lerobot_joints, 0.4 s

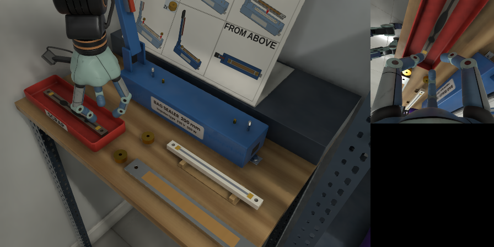R joints -17 28 92 -4 51 43, 494 150 55, 0 0 -100, 91 -40 0, 39, tips 0 -28 147, 24 14 146, -24 13 146. Torso joints 239. Base. Camera 48 -141 517, 70 17 -70, 28 -96 4
{"j1.pos": -16.7, "j2.pos": 28.4, "j3.pos": 92.0, "j4.pos": -3.8, "j5.pos": 50.7, "j6.pos": 42.7, "grip.pos": 27, "thumb_x.pos": 0.0, "thumb_y.pos": -27.7, "thumb_z.pos": 146.8, "index_x.pos": 23.6, "index_y.pos": 13.8, "index_z.pos": 146.4, "middle_x.pos": -23.8, "middle_y.pos": 13.5, "middle_z.pos": 146.4, "t1.pos": 239.5, "forward.pos": 0.0, "left.pos": 0.0, "turn_left.pos": 0.0}

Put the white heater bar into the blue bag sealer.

{"j1.pos": -6.4, "j2.pos": 23.5, "j3.pos": 100.8, "j4.pos": -1.6, "j5.pos": 47.1, "j6.pos": 31.6, "grip.pos": 27, "thumb_x.pos": 0.0, "thumb_y.pos": -27.8, "thumb_z.pos": 146.8, "index_x.pos": 23.8, "index_y.pos": 13.8, "index_z.pos": 146.4, "middle_x.pos": -23.2, "middle_y.pos": 13.0, "middle_z.pos": 146.4, "t1.pos": 239.4, "forward.pos": -0.1, "left.pos": 0.1, "turn_left.pos": 0.0}
